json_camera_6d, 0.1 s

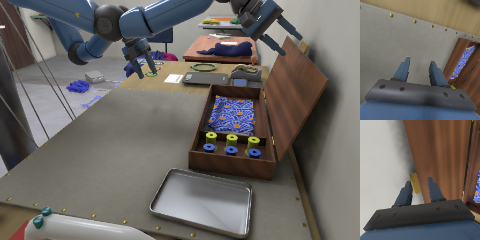R 287 -201 640, 79 61 12, -57 63 53, 42. L -128 -185 959, 38 85 37, 90 -25 -36, 50. Base. Camera 411, -1 -88 -48
{"right": {"position": [0.287, -0.201, 0.640], "rotation": [-0.246, 0.483, -0.841, -0.569, 0.630, 0.528], "gripper": 0.042}, "left": {"position": [-0.128, -0.185, 0.959], "rotation": [0.213, -0.470, 0.856, 0.899, -0.250, -0.361], "gripper": 0.050}, "base": [0.000, 0.000, 0.000]}

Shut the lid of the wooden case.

{"right": {"position": [0.291, -0.205, 0.640], "rotation": [-0.227, 0.469, -0.853, -0.569, 0.647, 0.507], "gripper": 0.042}, "left": {"position": [-0.128, -0.185, 0.959], "rotation": [0.213, -0.470, 0.856, 0.899, -0.249, -0.361], "gripper": 0.050}, "base": [0.000, 0.000, 0.001]}
